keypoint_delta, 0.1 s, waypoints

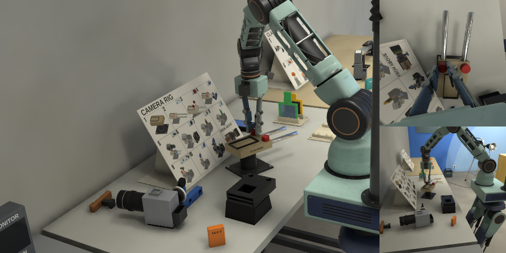R 146 743 1775, 0 100 0, 76 0 -65, 24. Base. Camera 870, -4 38 93, 100 10 0

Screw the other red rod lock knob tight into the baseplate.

R500500500527501491473501510 B500500500
